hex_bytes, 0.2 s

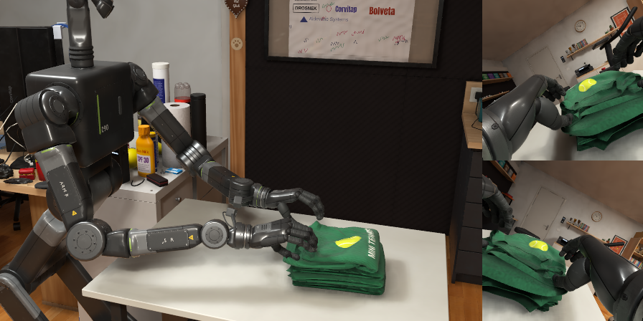R 155 632 1185, 76 65 6, 65 -74 -15, 44, tips 15 18 124, 21 77 125, 4 77 125, -13 78 122, -28 80 110. L 190 631 1341, 65 65 -39, -65 74 15, 43, tips 16 -19 124, 21 -77 125, 4 -77 125, -13 -78 121, -27 -80 110. Base. Camera 1531, 0 32 95, 100 0 0

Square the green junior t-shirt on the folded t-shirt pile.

7F882B83D8008008008518037ED80B8008008008008008008008008008008008007F07D483780080080082F800800800800800800800800800800800800800800800800800800
